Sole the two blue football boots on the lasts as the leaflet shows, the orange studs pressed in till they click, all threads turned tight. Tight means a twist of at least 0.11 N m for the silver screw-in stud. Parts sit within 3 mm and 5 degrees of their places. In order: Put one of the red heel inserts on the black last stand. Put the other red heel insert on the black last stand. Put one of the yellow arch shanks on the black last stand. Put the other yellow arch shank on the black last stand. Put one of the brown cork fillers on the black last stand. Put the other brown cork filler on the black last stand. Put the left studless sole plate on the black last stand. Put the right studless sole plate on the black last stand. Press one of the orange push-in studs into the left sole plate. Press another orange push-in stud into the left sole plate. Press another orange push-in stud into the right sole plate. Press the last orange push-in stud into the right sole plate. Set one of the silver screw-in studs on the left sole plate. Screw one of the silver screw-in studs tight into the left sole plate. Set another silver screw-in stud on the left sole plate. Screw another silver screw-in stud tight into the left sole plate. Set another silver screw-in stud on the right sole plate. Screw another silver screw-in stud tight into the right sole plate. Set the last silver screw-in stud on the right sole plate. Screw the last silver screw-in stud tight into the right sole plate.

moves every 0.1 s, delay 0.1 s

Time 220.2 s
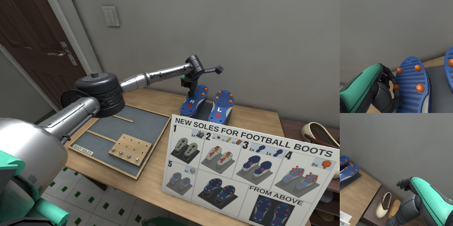C545 R613503299500600500535500594096t515488623i521606624m504606625r487607622l472604602e604488199 L521606390500600500503500400004t517467607i518441609m506455563r490456555l478458551e452551314 E520539

Lt500502500
Lt500503500i501497499
Lt500503500i500496500m500500501r500500501
Lt500506500i499492500m500501505r500501502l500501501
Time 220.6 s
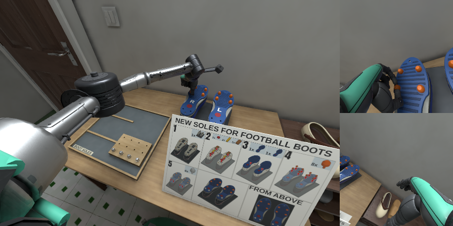C545 R613503299500600500535500594096t515488623i521606624m504606625r487607622l472604602e604488199 L521605391500600500503500400008t518469607i519439608m506455563r490456555l478458551e452550315 E520539

Lt499504500i498494500m500501506r500502506l501502503
Lm500500506r500502507l501502505
Li499499499m500500506r500501505l501501503
L500499499m500501505r500499503l501501505
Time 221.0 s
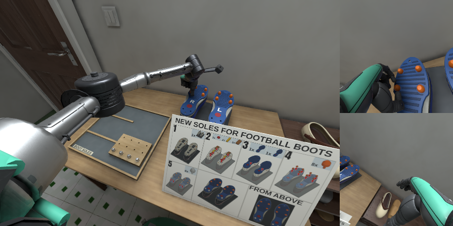C545 R613503299500600500535500594096t515488623i521606624m504606625r487607622l472604602e604488199 L521605390500600500503500400015t517474607i517433608m506455569r490459562l478460554e452550315 E520539

L499492499m500501504r500500502l501501504
L496484497500501500500r500500502
L490483489500504500500l500500502
L483487479500507500500r500501501
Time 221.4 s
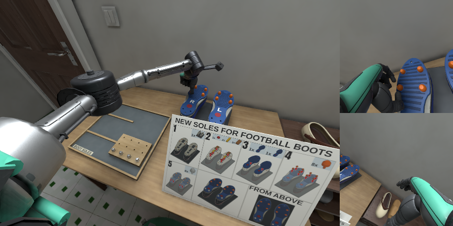C545 R613503299500600500535500594096t515488623i521606624m504606625r487607622l472604602e604488199 L520601389500600500502500400015t517474607i517433608m506456574r490459565l479461559e450549315 E520539

L474493468499511500500e449497498
L469497461499514500500r500501501e441497493
L466498457499515500500e441498488
L466499456499515500500e444498483
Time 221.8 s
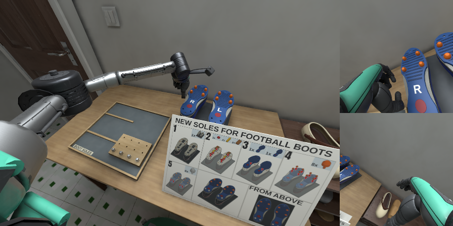C545 R613503299500600500535500594096t515488623i521606624m504606625r487607622l472604602e604488199 L509598375500600501485501401015t517474607i517433608m506456574r490460566l478461560e430548314 E520539

L467499457499515500500e447496479
L467499457498514500500e450495476
L466499457498514500500e452493472
L467500458499515500500
